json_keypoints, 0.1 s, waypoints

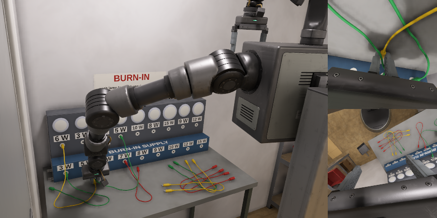R 313 49 634, 0 0 -100, 0 100 0, 110. L 432 649 17, 49 9 -87, -19 98 0, 12. Base. Camera -601 601 712, 92 -23 -32, -23 -97 5
{"right": {"points": [312.6, 48.5, 754.5, 312.7, -16.4, 634.4, 312.5, 113.6, 634.5]}, "left": {"points": [372.8, 638.4, 120.7, 428.6, 664.9, 16.6, 434.6, 633.8, 16.7]}, "base": [0.0, 0.0, 0.000]}

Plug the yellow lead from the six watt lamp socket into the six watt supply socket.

{"right": {"points": [312.7, 48.2, 754.6, 312.8, -16.7, 634.5, 312.7, 113.3, 634.6]}, "left": {"points": [370.3, 629.3, 140.6, 427.5, 649.5, 36.6, 431.0, 629.8, 36.6]}}
